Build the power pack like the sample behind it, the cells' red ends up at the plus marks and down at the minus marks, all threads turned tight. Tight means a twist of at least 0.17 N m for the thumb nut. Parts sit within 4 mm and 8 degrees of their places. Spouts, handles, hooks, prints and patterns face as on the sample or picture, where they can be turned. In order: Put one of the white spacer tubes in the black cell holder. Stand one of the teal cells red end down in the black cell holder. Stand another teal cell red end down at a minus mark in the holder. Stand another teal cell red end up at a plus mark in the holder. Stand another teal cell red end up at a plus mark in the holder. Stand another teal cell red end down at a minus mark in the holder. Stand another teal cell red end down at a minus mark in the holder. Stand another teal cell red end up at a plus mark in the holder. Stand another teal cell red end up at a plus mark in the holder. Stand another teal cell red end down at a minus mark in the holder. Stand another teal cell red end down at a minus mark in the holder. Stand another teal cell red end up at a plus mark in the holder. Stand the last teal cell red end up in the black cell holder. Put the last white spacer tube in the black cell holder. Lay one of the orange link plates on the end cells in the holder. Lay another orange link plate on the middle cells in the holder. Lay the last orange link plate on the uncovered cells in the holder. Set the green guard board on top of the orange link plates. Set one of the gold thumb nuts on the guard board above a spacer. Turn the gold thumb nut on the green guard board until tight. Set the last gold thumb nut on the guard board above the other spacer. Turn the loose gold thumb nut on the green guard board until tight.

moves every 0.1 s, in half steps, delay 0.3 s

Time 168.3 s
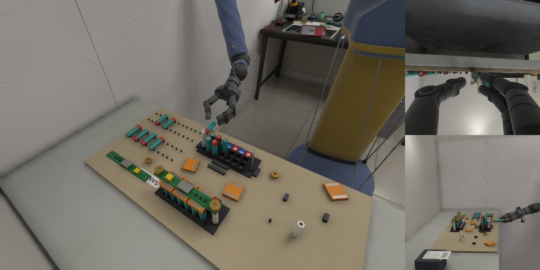C543 R505626415453525415587494450027t500475677i515524678m485525679e517514545

R502504493478504496500e493556453
R502504489482504496500e500550473
R499502488485502496500e506542495
R497500490488502497500e508534504
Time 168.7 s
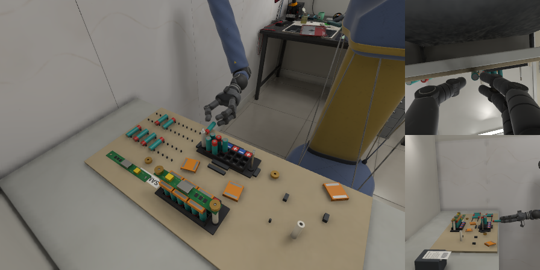C543 R505627415450509414584478450027t500475677i515524678m485525679e510524527

R497500492492502499500e507528502
R499498491494500499500e504516502
R499496496497500500500
R502496499
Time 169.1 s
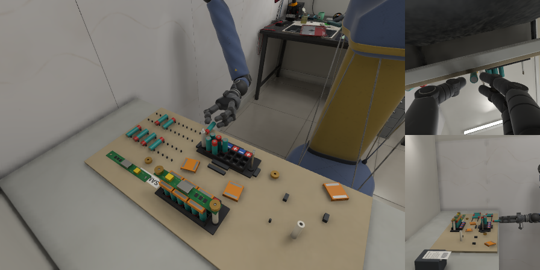C543 R504628412449502414582470451027t500475677i515524678m485525679e511533524

hold
hold
hold
hold
hold
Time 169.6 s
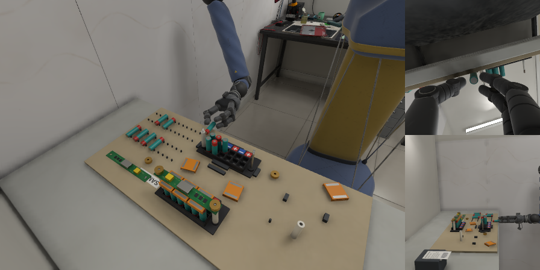C543 R503628411449501414582469451027t500475677i515524678m485525679e512535525

Rt500505500i500494500m500494500
hold
Rt500505500i500494500m500494500
Rt500505500i500494500m500494500
Rt500505500i500494500m500494500
Rt500505500i500494500m500493500
Rt500500499i500499499m500493499
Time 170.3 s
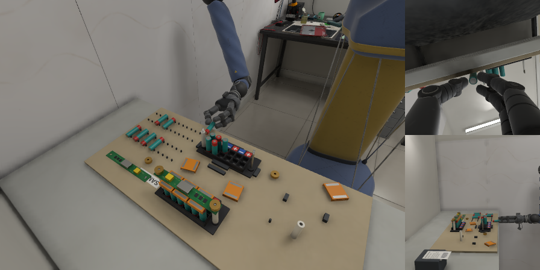C543 R503628411449501414582469451014t500481677i515518679m485518679e512535525

Rt500499499m500493499
Rt500504499i500494498m500498499
Rt500509498i500492498m500497499
Rt500512496i500489497m500496497
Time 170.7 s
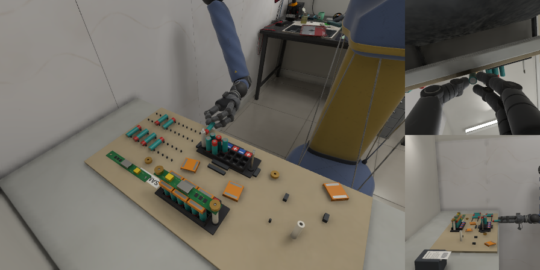C543 R503628411449501414582469451009t500482677i515517679m485511678e512535525

Rt500511496i500488496m500495498
hold
Ri500486495
R503494500
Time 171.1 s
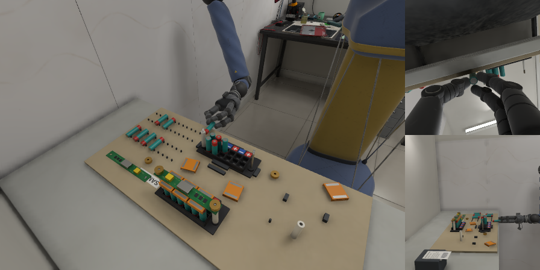C543 R503628411449501414582469451004t500485676i515517679m485506676e512535525

R503488500
R502476496504500499500
R502462489510498497500
R503448480519498496500
R504440472528496494500
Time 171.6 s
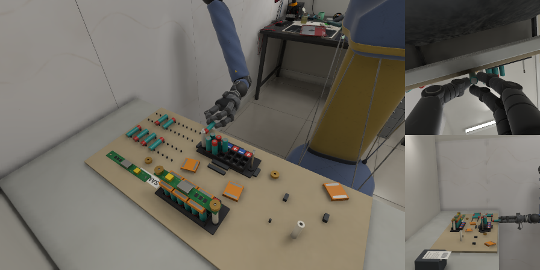C543 R503627411449501414582469451002t500485676i515517680m485504676e512535525

R505436466534494492500
R505440466536494491500
R504442468534496492500
R505446469531496492500
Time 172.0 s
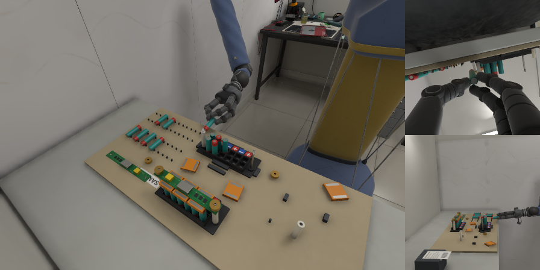C543 R504617406450517415581475448002t500485676i515517680m485504676e515516541

R504448472529494492500
R503452473529494492500
R503456473529494492500
R506458474527494493500
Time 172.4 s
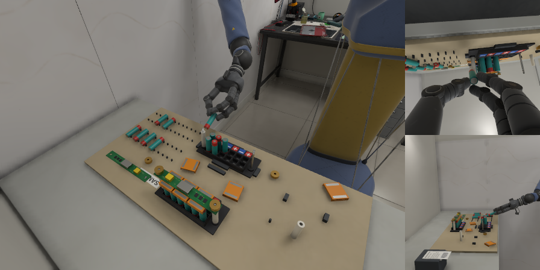C543 R504607399453536420581482445002t500485676i515517680m485504676e520507552

R504464472528494494500
R504472472530494493500
R505478469530494490500
R504482468532492489500
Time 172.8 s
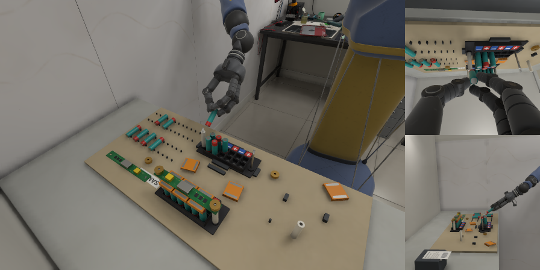C543 R505598394458554427583489445002t500485676i515517680m485504676e523503556

R505488462536492489500
R506492461538490487500
R507494458538490487500
R507494458538490487500
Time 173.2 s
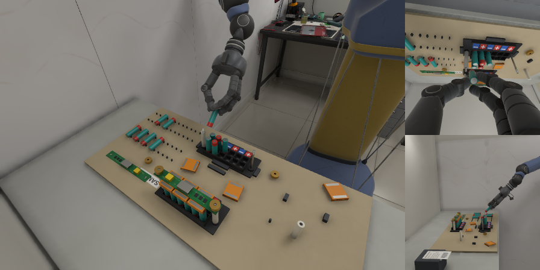C543 R505594387467572440585496448002t500485676i515517680m485504676e514507541

R507496458538490487500
R507498458537488486500
R508500457535488484500e476498369
R508500457535488484500e482482367
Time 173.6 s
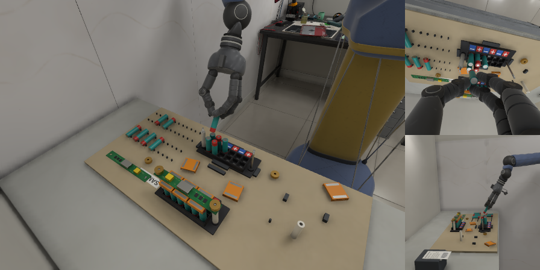C543 R505593378478588459589500454002t500485676i515517680m485504676e506510516

R508500460534486485500e489468372
R507502463529488486500
R506502468526490488500e502440397
R504506472523492488500t500508497i500485494e507426401
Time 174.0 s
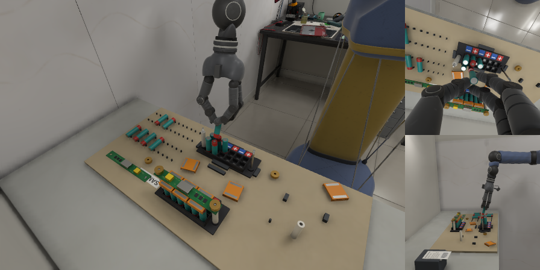C543 R506593370492598481593500463002t500485676i515517680m485504676e502507489

R502512472522492489500e512434397
R503526473519492491500e513464409
R503546488514494495500e510482439
R502548496e508482460
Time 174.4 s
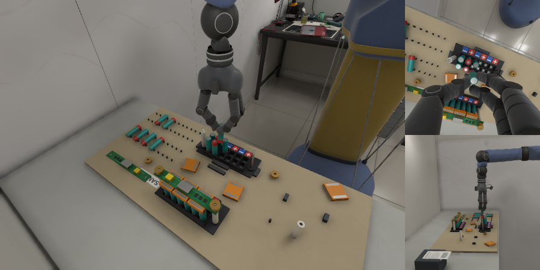C543 R507595363503600498595497469002t500485676i515517679m485504676e503494468

R501538502e505488479
R503520500e503492488
R503508500
hold
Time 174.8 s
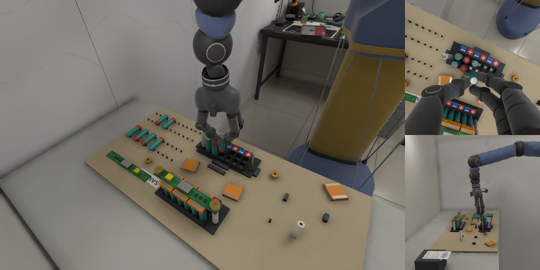C543 R507605361507600507596496472002t500485676i515517679m485504676e505490458

R503496500
hold
hold
hold
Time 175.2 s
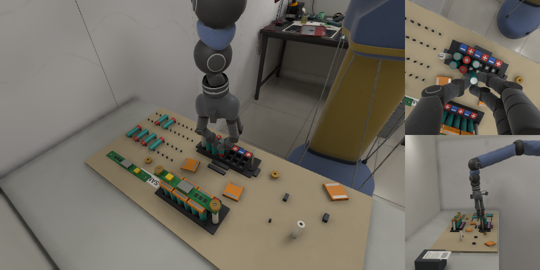C543 R507608361506600507596496472002t500485676i515517679m485504676e505489458

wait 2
R502498506502500499500
R500498510e500494500
R501502509e502488496
R504504505e502492493
R502508503e501502492
R503508500e501502492
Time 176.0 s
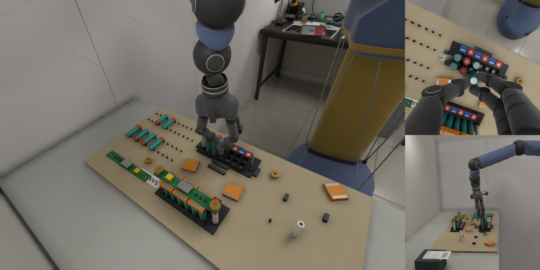C543 R507608362507599507596495472002t500485676i515517679m485504676e505489458

R504508502
R502508503
R501506502
R503506500
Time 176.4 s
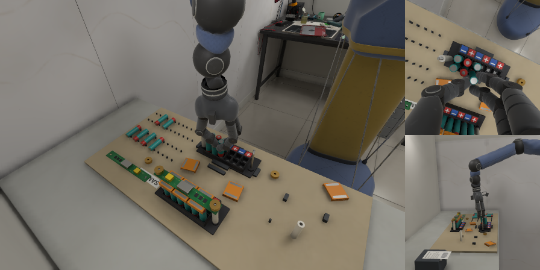C543 R507610362507599507596495472002t500485676i515517679m485504676e505487458

R503504500
hold
hold
R504496502
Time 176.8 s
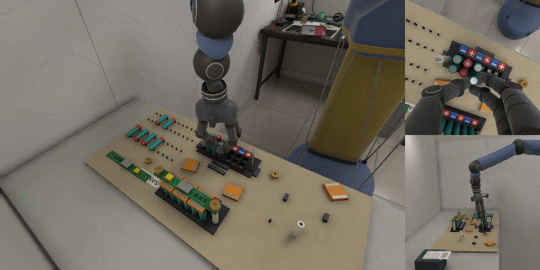C543 R506612363507599507596495472002t500485676i515517679m485504676e505488457

hold
hold
hold
Rt500504499i500492497
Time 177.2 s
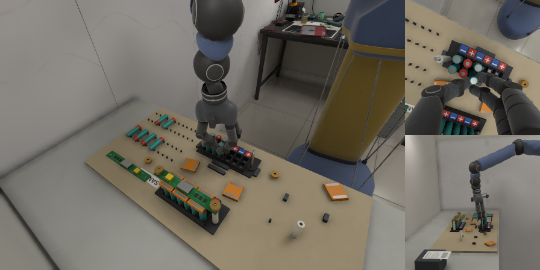C543 R507613363507599507596495472002t500485676i515517679m485504676e505488457

Rt500501500i500499500
Rt500499500i500501500m500502500
Rt500498500i500502500m500503500
Rt500496499i500503499m500505500
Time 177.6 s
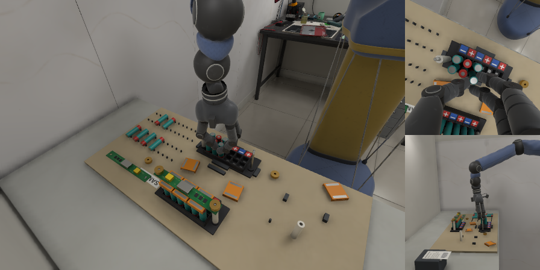C543 R507613363507599507596495472003t500485677i515517679m485504676e505488457

Rt500495499i500504499m500510501
Ri500502499m500511502
Rt500497500i500499499m500509502
R503494500m500506501
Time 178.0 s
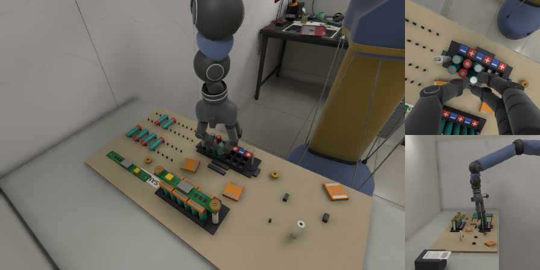C543 R507613363507599507596495472009t500482676i515520679m485507675e505488457

R503488500m500503501
R503478500
R502470499i500499500
R502470499t500501500
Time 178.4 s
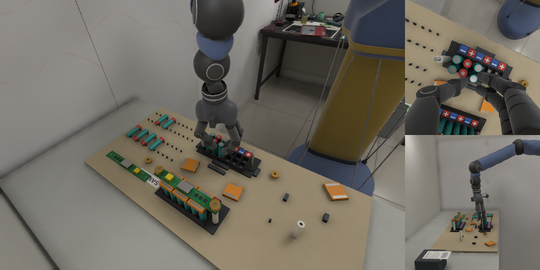C543 R507613363507599507596495472018t500478676i515520678m485518677e505488457

R503476500t500502500
R503482500
hold
hold
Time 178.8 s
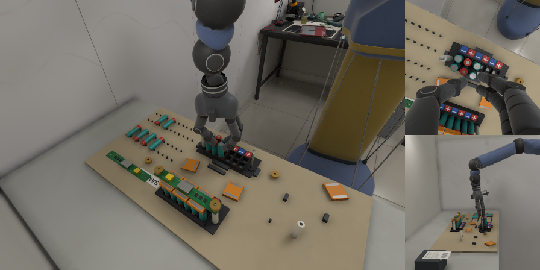C543 R506607362507599507596495472018t500478676i515520678m485519678e505486458

hold
hold
hold
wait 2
R503486500t500492501i500507500m500508500
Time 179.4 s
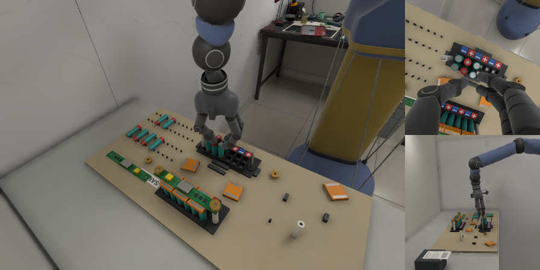C543 R506606362507599507596495472017t500480676i515519678m485519678e505485458

R503474500t500483501i500516500m500517500
R500458503500498500500t500476500i500522500m500522500e502480503
R494450505499494498500t500478500i500522500m500523500e505464504
R479458508499488498500m500515500e507460502
R463474514498480501500e503478508
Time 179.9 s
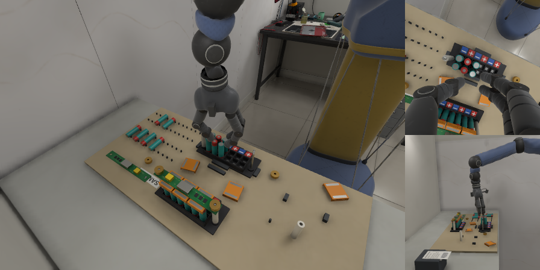C543 R506603362507599507596495472038t500468677i515529678m485529678e505485459

R451494521497472500500e499494513
R442510525497466500500
R436516524496464501500
R436516524494464502500i500501500e493522518
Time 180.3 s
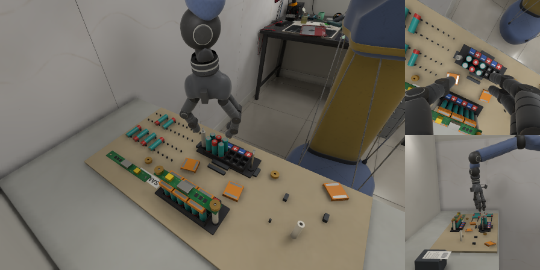C543 R499596365507600506599494487074t500451677i515547678m485547678e506477462

R437518526496466501500e493524515
R438522528497466502500
R440526526497464502500
R439530525497464502500
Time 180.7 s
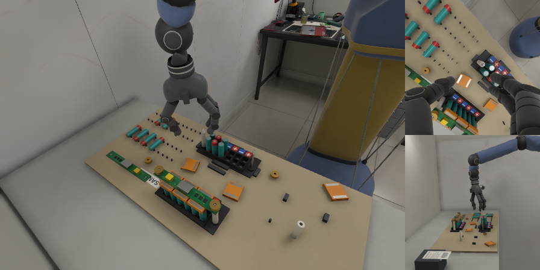C543 R486600370506600505599493511074t500451677i515547678m485548678e505479465

R438532523495464504500
R439534525495464504500
R437534526497464502500e496534501
R439534525497466502500e494544499
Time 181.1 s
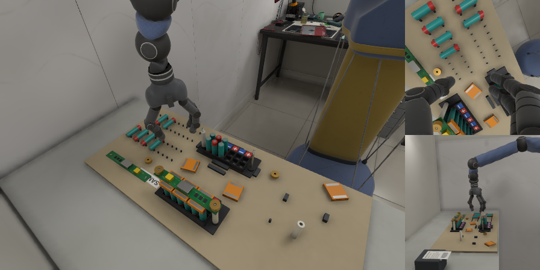C543 R471607376505600504593494537074t500451677i515548678m485548678e505482467

R448534520497472502500e496540501
R460530517497476502500e496536495
R478520511497484502500e498530497
R492510506e498528494
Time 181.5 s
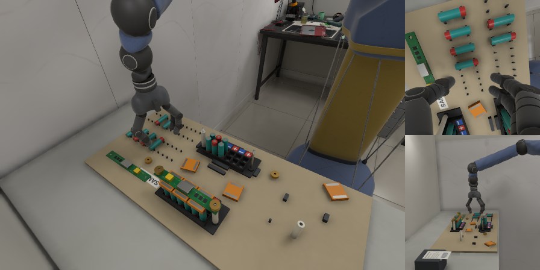C543 R458616381503600503580496560074t500451677i515548678m485548678e504488468

R498502501500498503500
R501498502
R504498502500500500500
hold
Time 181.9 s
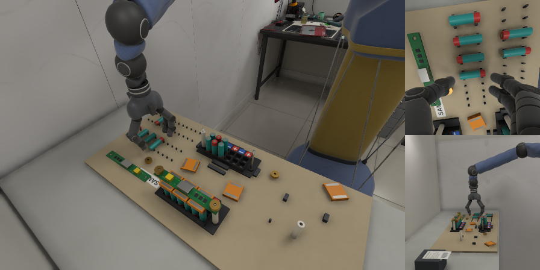C543 R453620383502600502574497567074t500451677i515548678m485548678e503494469

R503496500
hold
hold
R503502500
R504510502500498500500
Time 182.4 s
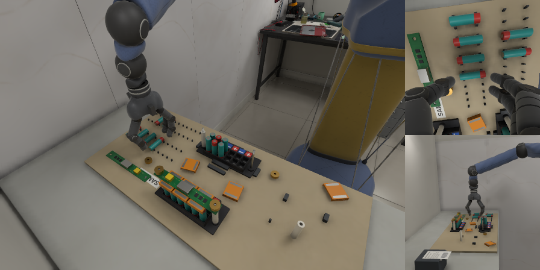C543 R452621383502600502574497568074t500451677i515548678m485548678e503494469

R504518502498496501500
R503522500498496501500
R503518500
R503508500
R504500502
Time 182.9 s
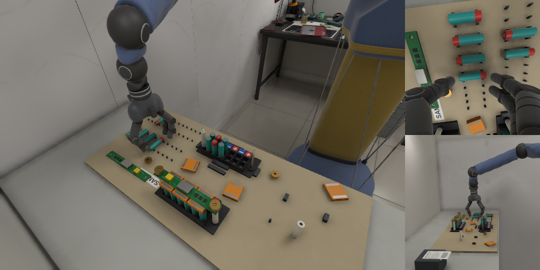C543 R453624383502600501572498569074t500451677i515548678m485548678e503496469

hold
hold
hold
Rt500508500i500492500m500492500
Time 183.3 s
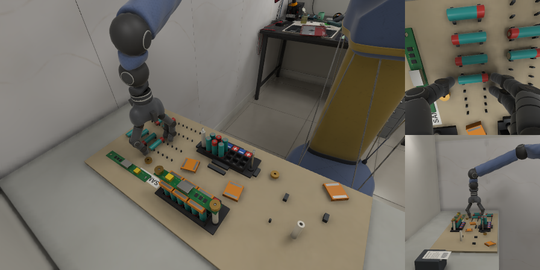C543 R453626383502600501572498569075t500450677i515548678m485548678e503497469

Rt500512500i500488500m500488500
Rt500507500i500494500m500494500
Rt500503499i500498499
R503498500t500505498i500497499m500497499
Rt500509498i500493499m500494499
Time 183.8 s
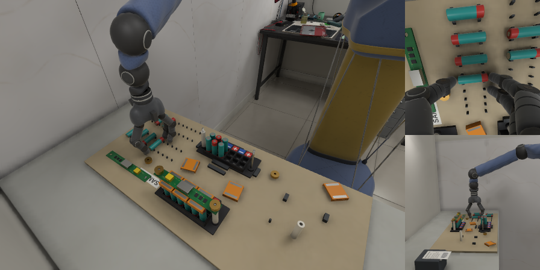C543 R453626383501600501572498569064t500456677i515542678m485542678e503497469

R503494500i500493499
R503488500t500509499i500490499m500492499
R510480503t500509499i500489499m500492499
R523476508i500487498
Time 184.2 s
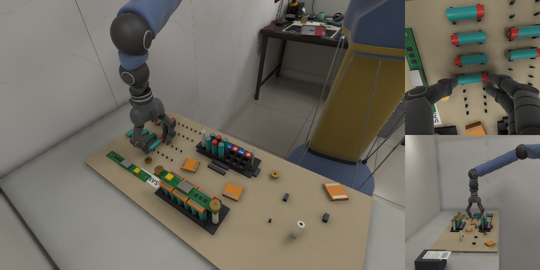C543 R453626383502600501572498569059t500459676i515541678m485540678e503497469

R545478517501498502500t500509499m500496500
R567484528500496500500
R586490534500496500500
R594496538502496499500e499500553
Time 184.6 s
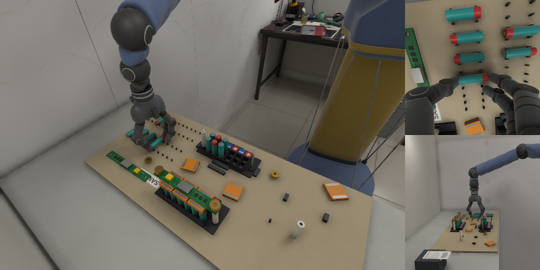C543 R455624384502600501572498569054t500461676i515542678m485532677e503496471

R598498535502496499500e500500544
R598498535500494497500e501504549
R597500538500494497500e502508543
R594498538
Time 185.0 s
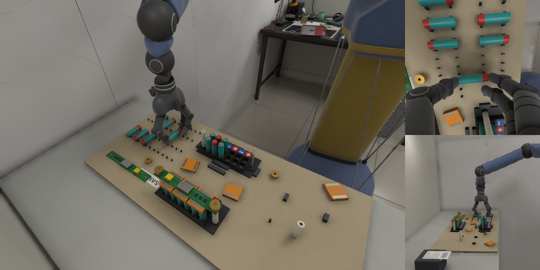C543 R471622390500600501570499572053t500461677i515542678m485530677e502495484

R582500532500496497500
R564506523
R541510515502498499500
R520512507
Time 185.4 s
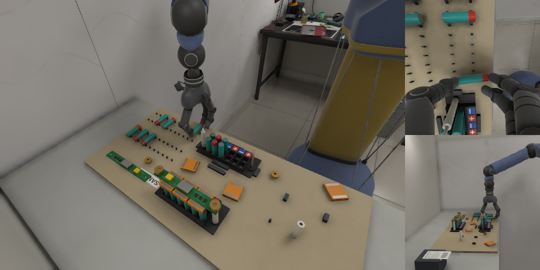C543 R492622398500600501567499574052t500461677i515542678m485530677e503495496

R510512503
R504508502
hold
hold
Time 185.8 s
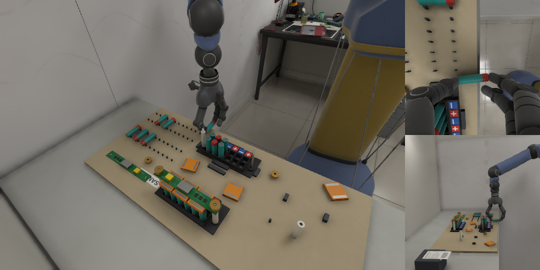C543 R501625401501600502566498575052t500461677i515542678m485530677e503497499

hold
R502498499
hold
hold
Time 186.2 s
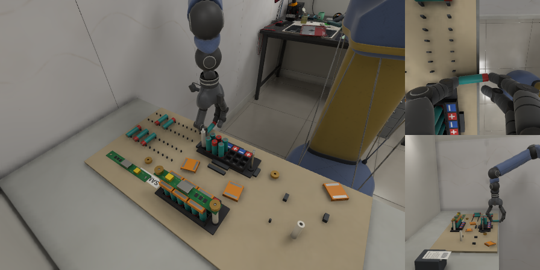C543 R502626401501600502566498575052t500461677i515542678m485530677e503497498

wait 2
Rt500504499i500493499
Rt500499500i500499500
Rt500498500i500501500m500502500
Rt500497500i500502500m500503500
Rt500496500i500503500m500505500
Rt500493500i500506500m500511500
Rt500492500i500505499m500511500
Rt500493500i500501499
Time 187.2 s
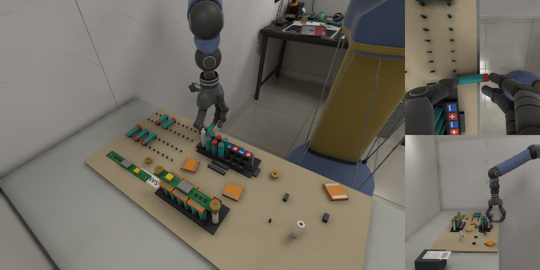C543 R502626401501600502566498575055t500460676i515545679m485531677e503498498

Ri500496500m500505501
Rt500497500i500496500
R503494500
R503488500
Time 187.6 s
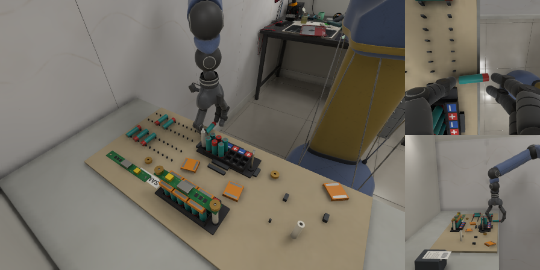C543 R502626401501600502566498575070t500453676i515549678m485542677e503498498

R503482500t500502500
R504476502t500503500
R504476502
R503482500
